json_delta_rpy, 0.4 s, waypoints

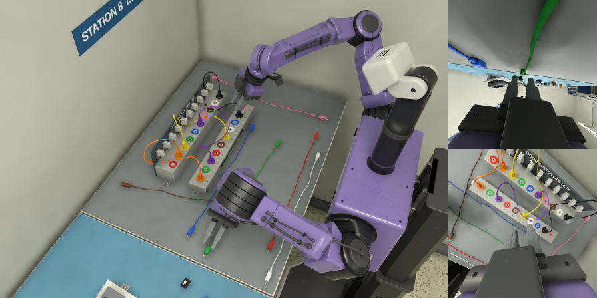R 515 -163 231, 36 9 -93, 69 -70 20, 21. L 425 239 34, 12 81 -58, -99 14 0, 21. Base. Camera 149 740 1149, 27 -59 -76, -91 -42 0

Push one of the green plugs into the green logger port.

{"right": {"position": {"x": 0.0, "y": 0.2, "z": 0.2}}, "left": {"position": {"x": 3.0, "y": 6.8, "z": -16.7}, "rotation": {"roll": -0.2, "pitch": 0.0, "yaw": -0.1}}, "base": {"forward": -0.1, "left": 0.0, "turn_left": 0.0}}
